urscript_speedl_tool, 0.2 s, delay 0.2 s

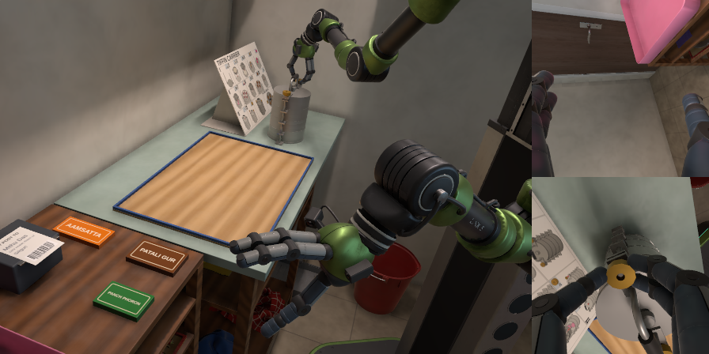R 186 454 1598, 1 100 -2, 79 -2 -62, 19, tips 0 -20 144, 12 15 146, -12 17 146. L 37 369 369, -87 34 -36, 31 94 13, 126, tips 0 75 145, 12 -74 147, -12 -74 147. Base. Camera 663, 6 49 87, 99 -12 0

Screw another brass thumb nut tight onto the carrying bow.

speedl(in_tool([0.003, 0.005, 0.001, -0.01, 0.02, -1.57]), a=5) # right
rq_move(208) # right
set_thumb([0.000, -0.005, -0.003]) # right
set_index([0.000, 0.015, 0.002]) # right
set_middle([0.000, 0.007, -0.004]) # right
speedl(in_tool([0.000, 0.000, 0.000, 0.00, 0.00, 0.00]), a=5) # left
rq_move(0) # left
set_thumb([0.000, 0.000, 0.000]) # left
set_index([0.000, 0.000, 0.000]) # left
set_middle([0.000, 0.000, 0.000]) # left
set_base([0.000, 0.000, 0.00])
